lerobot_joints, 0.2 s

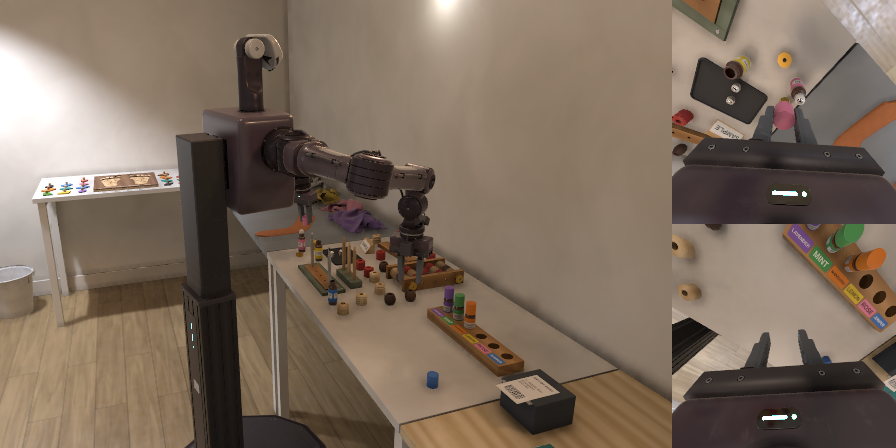R joints 92 90 -106 121 -78 -7 89, 334 -389 191, 0 0 -100, 52 -85 0, 40. L joints 75 74 -94 103 -67 -13 135, 445 384 144, 13 4 -99, -32 95 0, 28. Torso joints 838. Base. Camera -637 -1522 809, 52 80 -30, 84 -54 0
{"right_j1.pos": 92.0, "right_j2.pos": 90.4, "right_j3.pos": -105.5, "right_j4.pos": 121.1, "right_j5.pos": -78.3, "right_j6.pos": -6.9, "right_j7.pos": 88.6, "right_grip.pos": 36, "left_j1.pos": 75.3, "left_j2.pos": 73.8, "left_j3.pos": -94.3, "left_j4.pos": 102.5, "left_j5.pos": -67.3, "left_j6.pos": -13.4, "left_j7.pos": 135.3, "left_grip.pos": 25, "t1.pos": 838.5, "forward.pos": 0.0, "left.pos": 0.0, "turn_left.pos": 0.0}

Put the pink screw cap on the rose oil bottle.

{"right_j1.pos": 92.0, "right_j2.pos": 90.3, "right_j3.pos": -105.5, "right_j4.pos": 121.0, "right_j5.pos": -78.3, "right_j6.pos": -6.9, "right_j7.pos": 88.6, "right_grip.pos": 36, "left_j1.pos": 72.6, "left_j2.pos": 74.8, "left_j3.pos": -93.3, "left_j4.pos": 102.1, "left_j5.pos": -66.6, "left_j6.pos": -16.8, "left_j7.pos": 151.1, "left_grip.pos": 1, "t1.pos": 838.4, "forward.pos": 0.0, "left.pos": 0.0, "turn_left.pos": 0.0}
